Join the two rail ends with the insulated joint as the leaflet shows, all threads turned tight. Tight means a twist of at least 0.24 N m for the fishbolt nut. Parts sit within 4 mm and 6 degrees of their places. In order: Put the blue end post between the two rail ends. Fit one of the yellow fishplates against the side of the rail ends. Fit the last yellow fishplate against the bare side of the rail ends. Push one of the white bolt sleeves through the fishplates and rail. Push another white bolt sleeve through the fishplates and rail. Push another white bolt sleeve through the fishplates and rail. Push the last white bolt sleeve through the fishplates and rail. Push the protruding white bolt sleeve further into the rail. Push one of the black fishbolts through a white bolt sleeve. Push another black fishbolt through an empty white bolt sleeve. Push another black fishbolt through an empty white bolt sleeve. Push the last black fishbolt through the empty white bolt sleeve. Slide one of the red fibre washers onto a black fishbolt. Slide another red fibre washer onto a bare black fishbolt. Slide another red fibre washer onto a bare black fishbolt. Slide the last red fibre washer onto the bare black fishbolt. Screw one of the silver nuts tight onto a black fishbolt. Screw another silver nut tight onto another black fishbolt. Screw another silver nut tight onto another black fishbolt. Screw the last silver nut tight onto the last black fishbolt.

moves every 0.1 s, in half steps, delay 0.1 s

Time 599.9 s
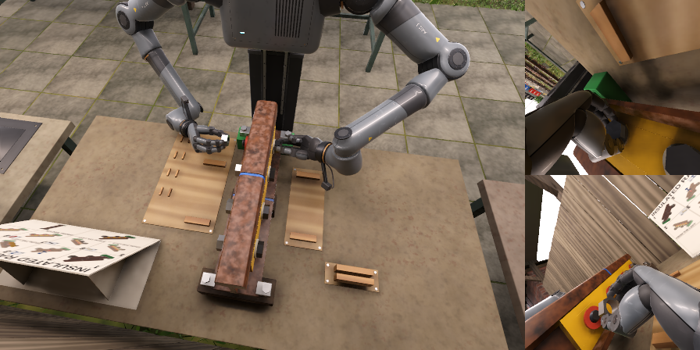C558 R467670387599499484484474405030t517523623i526569624m506569624r486543556e394622476 L512670380401500516488438422030t516476623i526430625m506429625r486457556e619614406

hold
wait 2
R509500498
R520500495
R533498492500500502500
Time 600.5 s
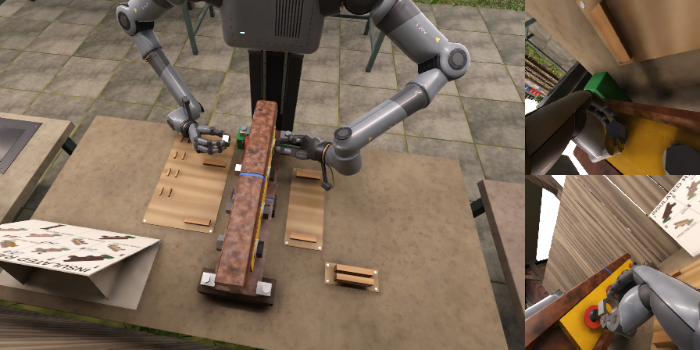C558 R469671387599499484484474405030t517523623i526569624m506569624r486543556e394623475 L512670380401500516488438422030t516476623i526430625m506429625r486457556e619614406

R539498491
R539498493
R534498494 Lt507469490m500518493
R528498495
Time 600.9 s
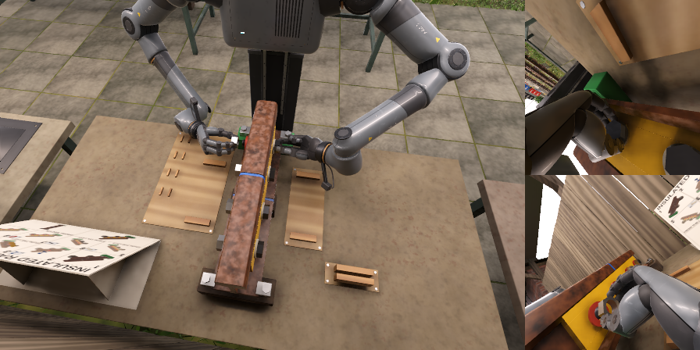C558 R477670385599500484485474405030t517523623i526569624m506569624r486543556e397627475 L512670380401500516488438422030t516476623i526430625m506429625r486457556e619614406

R521500497
R515500498
R511500497
R511500499
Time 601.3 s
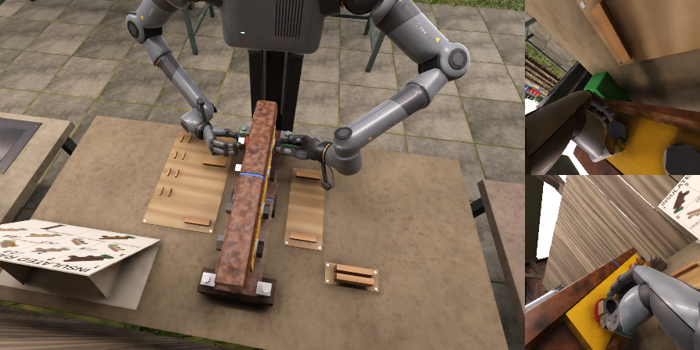C558 R481670385599500484485474405030t517523623i526569624m506569624r486543556e399628475 L512670380401500516488438422031t518477624i526430625m506429625r486457556e619614406

R513500499
hold
hold
hold
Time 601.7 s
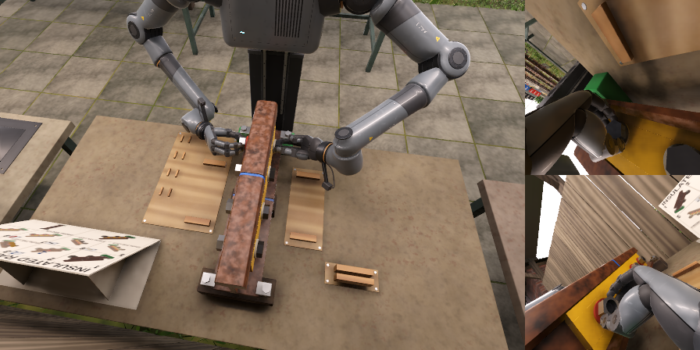C558 R481670385599500484484474405030t517523623i526569624m506569624r486543556e399629475 L512670380401500516487438423031t518477624i526430625m506429625r486457556e619614406

hold
R509502498532500496500 L494500499474498506500
R509502498565500490500 L494500499446498509500t504468489
R508500500582500486500 L495500497431500511500
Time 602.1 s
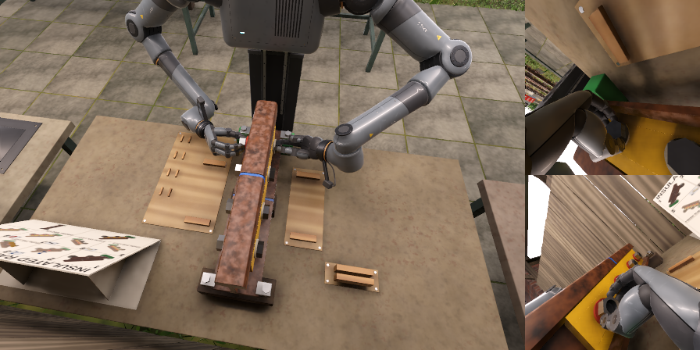C558 R481670384599501484484489402030t518522623i526569624m506568624r486543556e398628476 L512670380401500515489429431031t518477624i526430625m506430625r486457556e620613407

R507502498588500485500t502532489 L493500496425500512500
R505502497597500485500 L493502496418500512500
R504502499601500484500 L493500496414500513500
R504502501605500484500 L493500496410500514500
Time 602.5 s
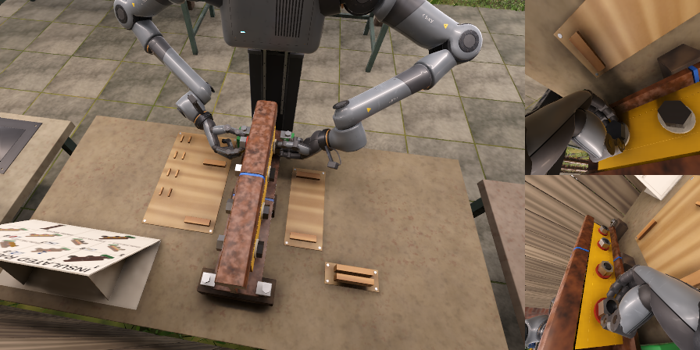C558 R481670384599500484486553416030t516522623i526569624m506568624r486543556e393619478 L512670380401500515496402479030t517477624i526430625m506430625r486457556e626607415

R504502499610500483500 L493500494407500516500
R503504497609500484500 L493498496409500516500
R499504498607500484500e470456399 L493498496409500516500
R498504500609498484500 L492496498407500516500
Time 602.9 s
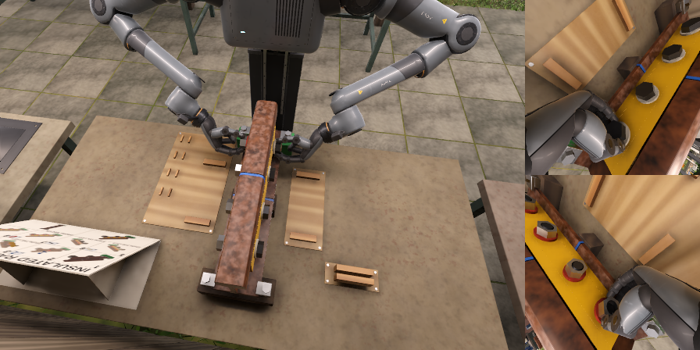C558 R481671384599500484496597478030t515522623i525568624m506568624r486543556e384608464 L512670380401501516506410543030t518477624i526431625m506431625r486457556e629606426

R498502501610498483500 L492496498407500516500
R500500500608498482500t506533490i499487496 L494496499407500516500
R500500500605498484500 L496498499411500517500
R500500498600498486500 L496498499416498516500
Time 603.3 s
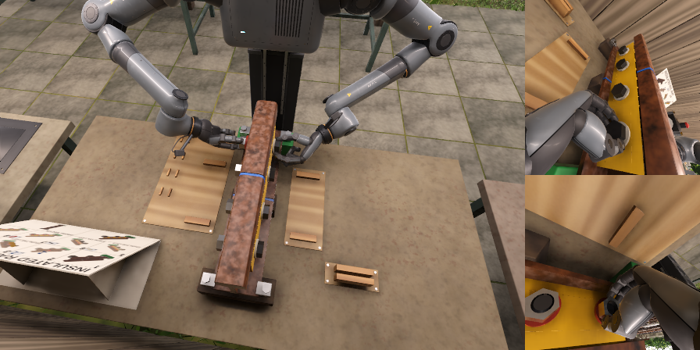C558 R481671385599500484509584553030t515522623i525568624m506568624r486543556e383609448 L512669379401501516514457589030t518477624i526430625m506430625r486457556e625616440

R502500499594498487500 L496498501420498515500
R502500500586498487500 L496496501427500512500
R502500500578500487500t507533490i499486496 L496498501435500510500
R502500499550500492500 L496498501459500508500
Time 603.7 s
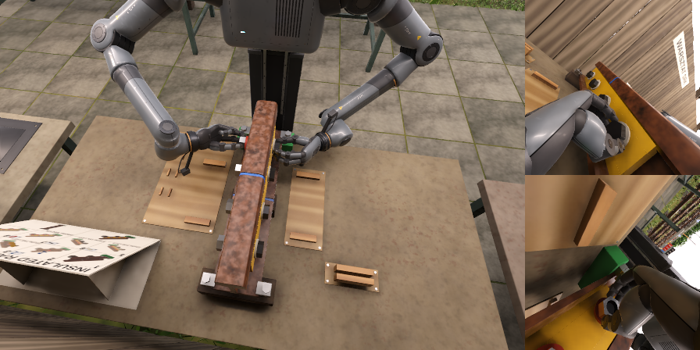C558 R481671385599500485514533593030t515522623i525568624m506569624r486543556e389617437 L512669380401501515515513598030t518477624i526430625m506430625r486457556e620625441

R500500498519498497500 L496498501
hold
R502502500502500500500
Rt504526493i499488497m500488496 Lt502474492i499514496m500513494
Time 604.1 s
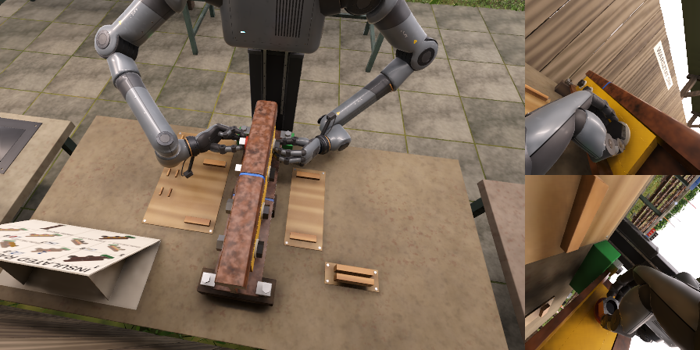C558 R481671385599500485514518597030t516522623i525569624m506568624r486543556e391619434 L512669380401500515514526596030t518477624i526430625m506430625r486457556e618628440

R500502500498500501500t502510498i500495499m500495499 Lt501490498i500505499m500505498
R502502500496500501500t500499500i500501500m500501500 L496498499504502499500t500501500i500499500m500499500
R502502499496500501500t500499500i500501500m500501500 L496498499506500500500i500499500m500499500
R500502498491500502500t500499500i500502500m500502500 L496498499511500499500t501501500i500498500m500498500
R498500500470500505500t500499500i500502500m500502500 L500500500532500496500t501501500i500498500m500497500
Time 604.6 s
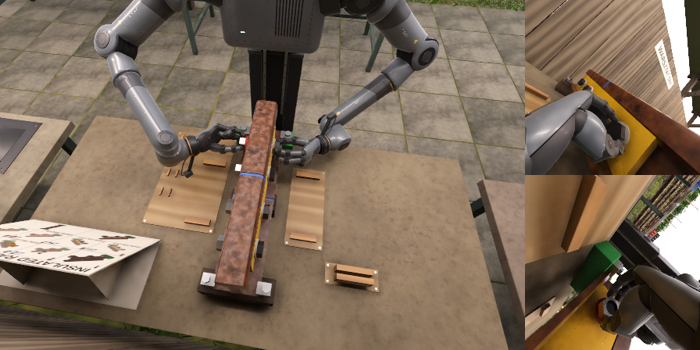C558 R481671385599500485514521597034t516520624i526570625m506570625r486543556e391619435 L511669380401500515515523596034t517480624i526429625m506429625r486457556e618627440

R494500500444500508500t500495500i500505500m500505500r500499501 L504500499556500492500t501504500i500495500m500495500r500500501
R494500500427500512500t500494500i501508500m500507500r500499505 L506500500575500488500t500507500i501493500m500493500r500501505
R493500502418500514500t501496500i501506500 L509500498584500486500i501495500m500495500r500503506
R494498500412502515500i500503500r500499505 L508500500588500485500t499503500r500502507
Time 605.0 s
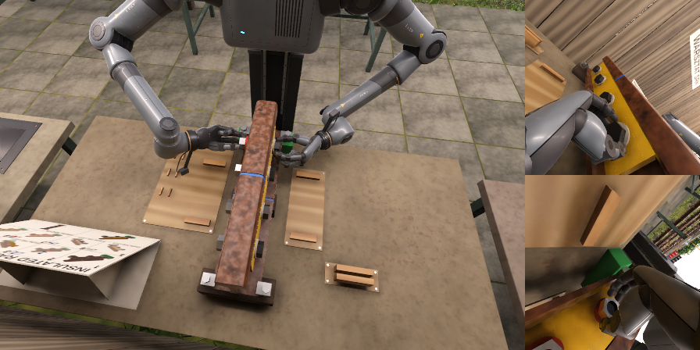C558 R480671385599500486512554583042t516516624i526575625m506575625r487542557e387615439 L512669379401499515515486598043t518484624i526424625m506425625r486457558e622621441

R496498499408502514500r500499505 L506500500593500484500t500499500r500501505
R498500500405500515500t500501500r500499505 L502502499599500484500t500498500r500500504
R498500500403500517500r500499504 L500502498601500483500t500498500
R500500498405502515500 L502502499595500483500r500500502
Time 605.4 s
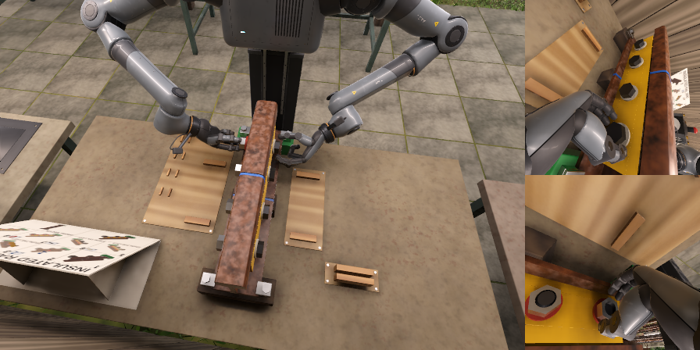C558 R479671385599500485504595530047t517515624i526578625m506578625r487541564e382607451 L513669379401499515511426566047t517486624i526422625m506422625r487459565e628610434

R500498498410502514500 L504506499591500482500e496464425
R500498500410500512500 L503506503593500484500
R500498502406500513500 L499502506599500486500m500495501
R500500502403502515500 L495498503600500486500m500496501
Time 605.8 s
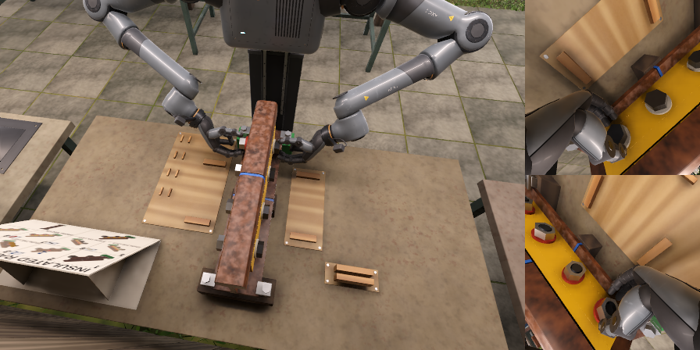C558 R480670384599501486494592462046t517516624i526578625m506578625r487540566e383605463 L514670379401501514500400502045t517485624i526422625m506424624r487459567e628601417

R500502502403504515500 L494498500599502486500
R502504500406502513500 L496500499594502487500m500500499
R502504499412502513500 L496502499590500488500m500501500
R502504499419502510500 L494502499585500489500m500501500
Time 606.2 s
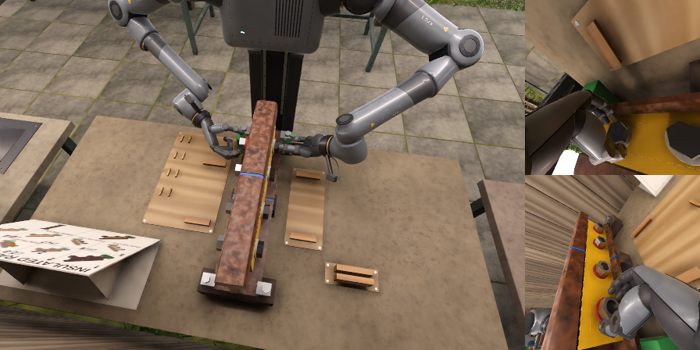C558 R480670385599501485486544411046t517516624i526578625m506578625r487540566e391616477 L514670380401500515490424435047t517485624i526422625m506421625r487459567e622608407

R504504501425502510500 L494502500579500489500
R503504503444500508500 L498502501558502492500
R502502500472500503500 L500502502526502496500
hold
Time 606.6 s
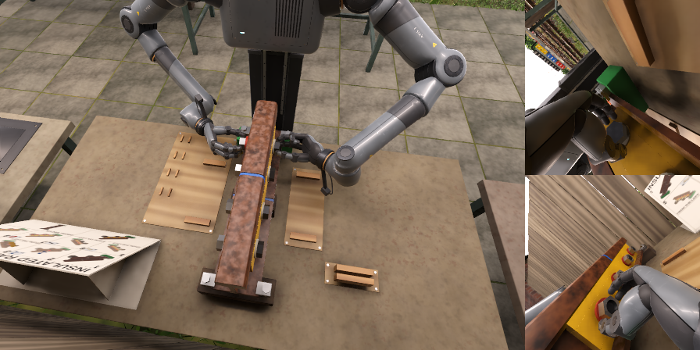C558 R481670385599501484485491402046t517516624i526578625m506578625r487540566e396625476 L513670380401500515485471405047t517485624i526422625m506422625r487459567e615615400

hold
L500500500
R498500500
Rt500503500i500497500m500497500 Lt500497500i500503500m500503500
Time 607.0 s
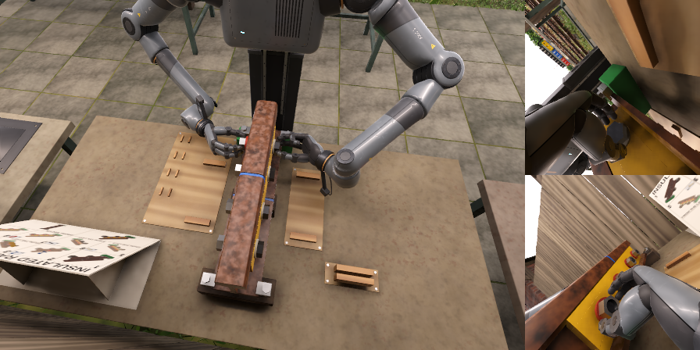C558 R481670385599500484485488402046t517516624i526578625m506578625r487540566e396625475 L513670380401500516485473405047t517485624i526422625m506422625r487459567e614616400

R500500500502500499500t500505500i500495500m500494500 L498500500498498501500t500495500i499506500m500506500
R500500500504500499500 L496500499496498501500
R500500500506500500500t500504500i500495500m500494500 L498500500494500500500t500495500i499506500m500506500
R498500500506500500500t500504500i500495500m500494500 L498500500494500500500t500496500i499506500m500506500
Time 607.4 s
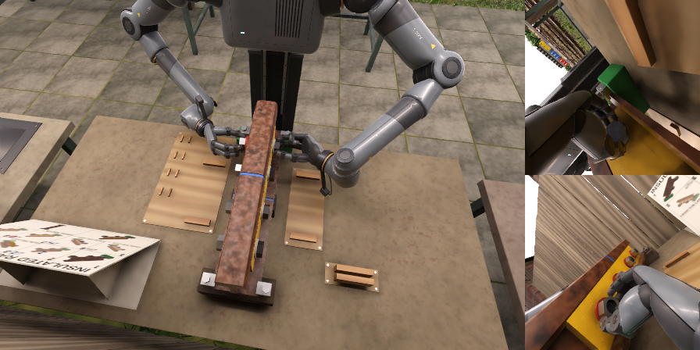C558 R481670385599500485485491402036t517520624i526573625m506572625r487540566e396625475 L512670380401500515486471406036t517480624i526428625m506428625r487459567e614616400

R500500500506500500500t500504500i500495500m500499500 L496500499494500500500t500496500i500502500m500506500
R500500500506500500500t500499500i500495500 L496500499494500500500t500501500m500506500
R500500500506500500500t500501500i500499500m500497499 L496498499494500500500t500493499i499506499m500503499r500500499
R500500500506500500500t501513497i500495498m500491497r500500499 L496500499494500500500t501481495i499513497m500508496r500500497
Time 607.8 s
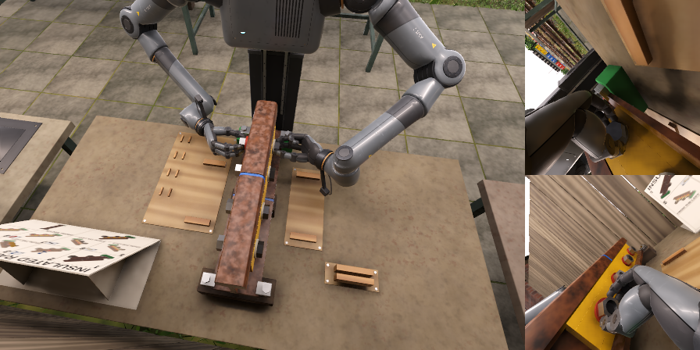C558 R481670385599500484485495401034t516520624i526569625m506572625r487540566e396624475 L512670380401500515486467407034t517480624i526428625m506431625r487459567e615615400

R500500500507500498500t503527493i499490497m500486495r500500497 L496500499493500502500t502469490i499518495m500513494
R500500500511500499500t504535489i499485496m500483494 L498500500489500501500t503467489i499518495m500514494r500500497
R500500500532500496500t504533489r500500497 L498498500468500504500t503468489i498519494m500516494r500500497
R500500500556500492500m500482493r500500497 L498498500442500510500r500500497
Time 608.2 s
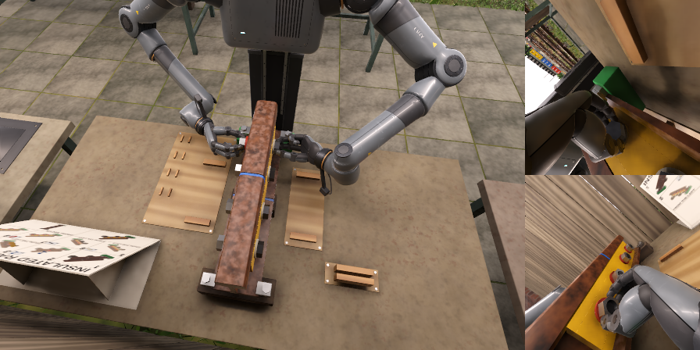C558 R481670385599500485485503401030t516522623i525568624m506570625r487541564e395623476 L512670380401500515486459410029t518476623i526431625m506432624r487459563e615615401

R500500500573500488500 L498498500425500512500r500500497
R502502500582500488500r500500497 L498500500418500512500t502469489r500500497
R502502500586500487500 L499500498412500513500
R502502500590500486500r500501497 L499498498408500514500r500499497
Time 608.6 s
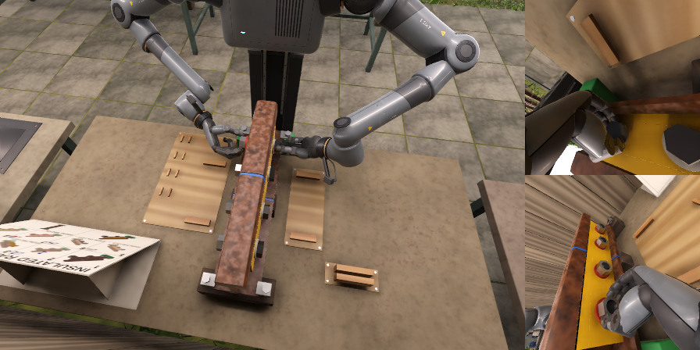C558 R481670385599500484487555418030t516523623i525568624m506570625r487541560e391617477 L512670380401500515492417445028t518476623i525432625m506432624r487459560e621609406

R502502499597500485500 L499500498403500515500
R500504498599498486500e459452409 L499500498401500516500
R500504498599498486500r500501498 L499500498399500516500i499516495r500499499
R500504498596498487500 L498500500401500516500
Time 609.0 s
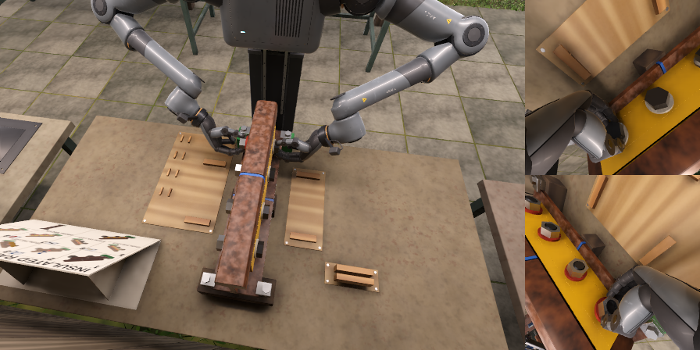C558 R481671385599500484496596474030t516522623i525568624m506570625r487542558e384609466 L512670379401500516502401514028t517477623i525433624m506432624r487458557e628603417

R500504500597498485500 L498498501401500516500
R500504500599498486500 L498500501401498516500
R500502498597498485500 L498500501401498516500
R499502496595498485500 L498502500403498517500
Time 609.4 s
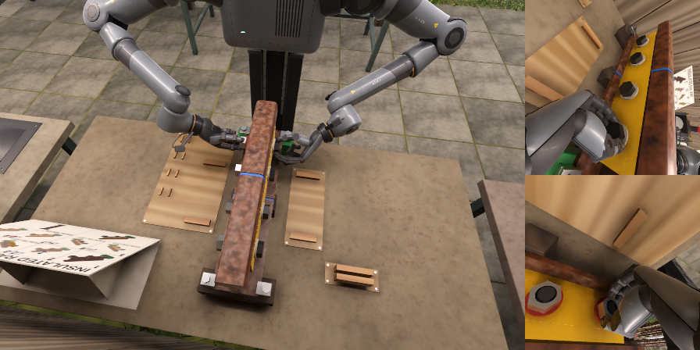C558 R481671385599500484507590544030t516522623i525568624m506569625r486542556e383609451 L512669379401500516512436576028t517476623i525433624m506432624r486458557e627612435

R501502496590500486500 L498502500409498516500
R500504498586498487500 L498502500414498515500
R500504498577498489500 L498504500420498513500
R500502498569498489500 L496502499429500511500
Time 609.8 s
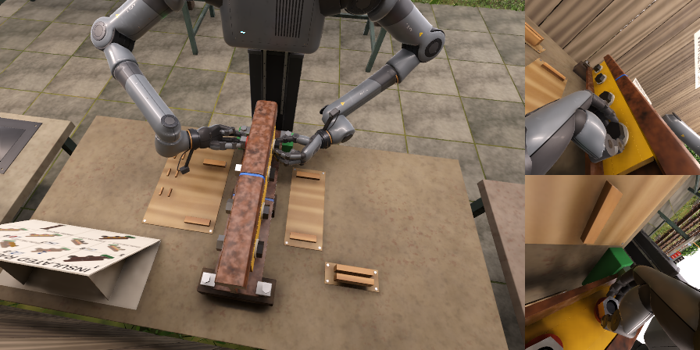C558 R481671385599500485514543589030t516522623i525568624m506569625r486542556e388617440 L512669379401500516516499599028t517477623i525433624m506432625r486458557e621623443

R500502498543500492500 L496502499455500507500
R499502498517500498500
R498502500502500500500
hold
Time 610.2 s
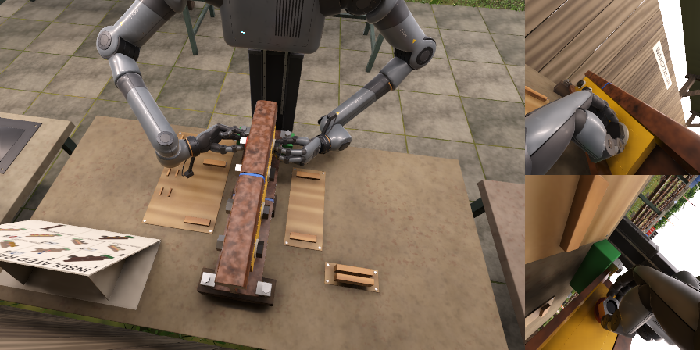C558 R482671385599500485515517597030t516522623i525568625m506570625r486542556e392620435 L512669380401500515515526595028t517477623i525433624m506432625r486458557e617628442

Rt505527492i499488496m500486495 Lt501474492i499512497m500513495
R500502500498500501500t502510498i500496499m500495498 Lt500490498i500504499m500505498
R500502500496500501500t500499500i500501500m500501500 L497502497504500499500t500501500i500499500m500499500
R498504500494500500500t500499500i500501500m500501500 L497504497506500500500t500501500i500499500m500499500
R498502500489500501500t500499500i500502500m500502500 L497504497508500500500t500501500i500498500m500498500
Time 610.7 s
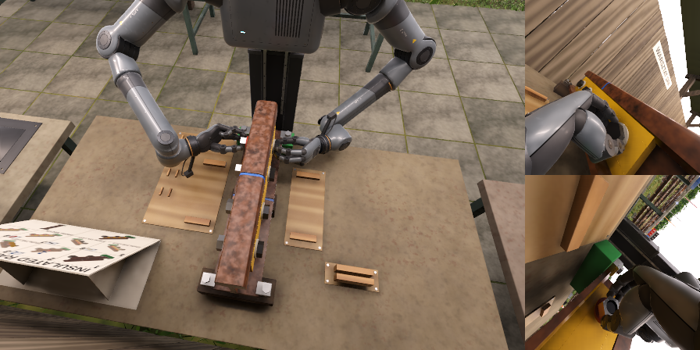C558 R482671385599500485515519597032t516521623i525569625m506571625r486542556e391620435 L512668380401500516515526595030t517478623i525433624m506431624r486458557e617628442

R498500500468500504500t500499500i500502500m500502500 L499504498524498496500t500501500i500497500m500497500
R496500499442500510500t500496500i500505500m500505500r500500501 L503504497545498493500t500504500i501495500m500494501r500500501
R494500500424500514500t501493500i501509500m500506500r500499505 L505504497558500490500t500506499i501491500m500489500r500501505
R493498502416500514500t501495500i501507500 L506502500563500489500t500506500m500493500
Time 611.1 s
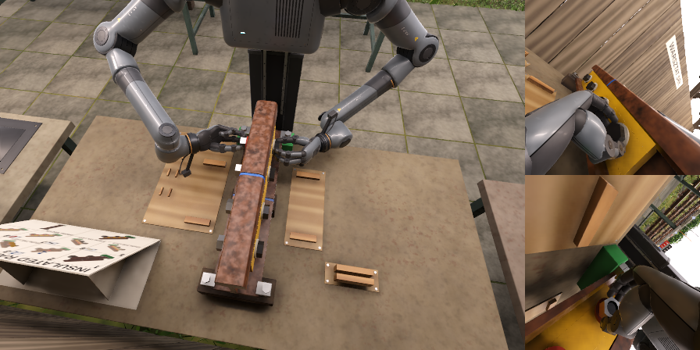C558 R481671385599500485513549586039t515518624i526573625m506575625r487542557e388616440 L512669379401500515515503599038t517482624i526428625m506427625r487458557e621624443

R496498501410500514500t501498500i500504500r500499505 L506502500567500490500t500502500r500501505
R496500499405500515500r500499505 L504502499569500489500r500501505
R498500500399500516500t500501500i500499500r500499505 L502500499573500488500t500498500m500501500r500501505
R498498500397502517500 L502500499575498488500
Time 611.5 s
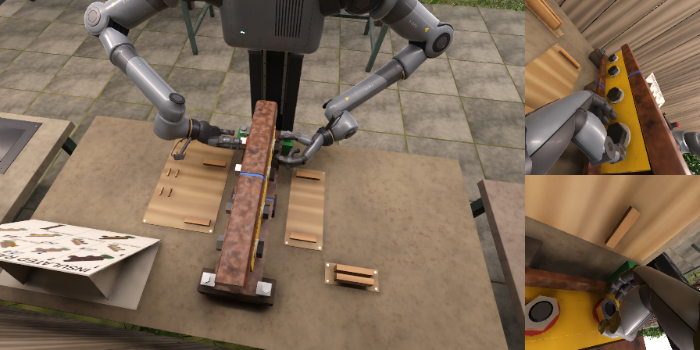C558 R480671385599500485506590544048t516514624i526579625m506578625r487541563e384610449 L513669379401500516515460590048t517486623i526422625m506421624r487459563e625617441

R500498500395502516500 L500502500575498488500
R500496500395500516500r500500501 L500502500576500486500
R500496500395500515500 L500502498576502486500
R500498500395502515500 L502506499576500486500
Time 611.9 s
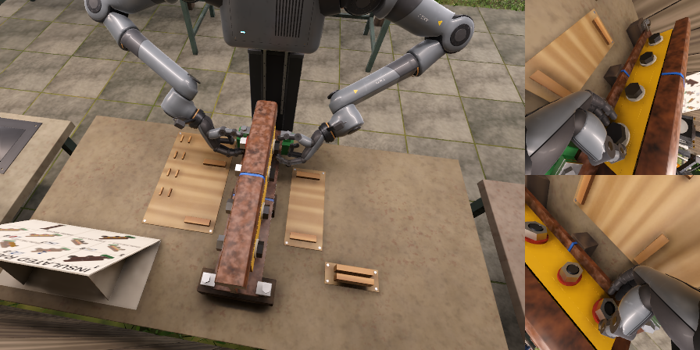C558 R480670384599501486493591459047t516515624i526578625m506578625r487540566e384608467 L513669379401500515508413549045t517485623i526422625m506425624r487460567e629603423

R500502502398502513500 L502506499573500488500m500495501
R501502502400502514500 L499502504573500490500m500493501e486478441
R502504500406502513500 L495500503570502491500m500492501
R502504500412504513500 L493500502567502490500m500494501
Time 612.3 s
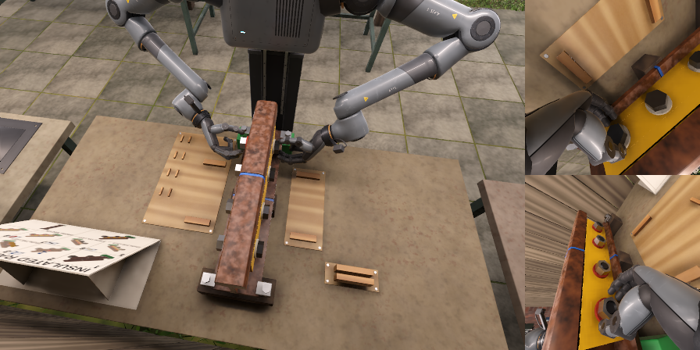C558 R480669385599501486487545412047t516515624i526578625m506578625r487540567e390615476 L514670379401500514500400503045t517485623i526422625m506425624r487460567e628596412

R502504500417502512500 L491500502560502493500m500495501
R504504501425500510500 L491500502553500493500
R502504500455500505500 L494500500534500496500
R502502500483500502500 Lm500502500
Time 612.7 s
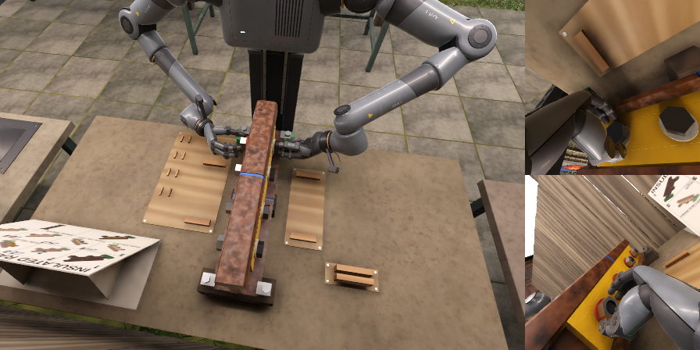C558 R481670385599500485485479403047t516515624i526578625m506578625r487540567e397626473 L513670380401500515493411456048t517484623i526422625m506419625r487460567e624601405

hold
R500500500 Lm500503499
hold
Lm500501500
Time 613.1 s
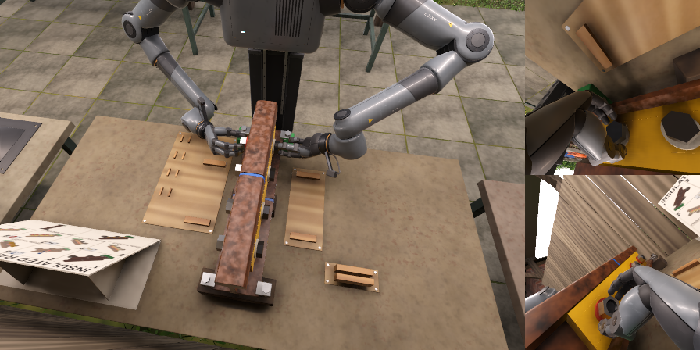C558 R482670385599500485485476404047t516515624i526578625m506578625r487540567e397627473 L513670380401500515493411454047t517485623i526422625m506421625r487460567e624601405

R499500498 L499500498
R497500497 L499502498
L500502498
hold
